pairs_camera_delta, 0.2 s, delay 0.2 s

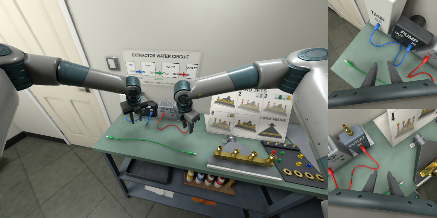R 132 108 603, 23 67 71, 57 49 -66, 36. L -167 67 663, -13 63 77, 85 -33 41, 36. Camera 522, 0 -82 -57

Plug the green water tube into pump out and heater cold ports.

R: position x=-14 y=+46 z=-59 rotation rx=-1.2 ry=+24.0 rz=+16.6 | L: position x=-98 y=+34 z=-42 rotation rx=-1.6 ry=-23.6 rz=-15.9
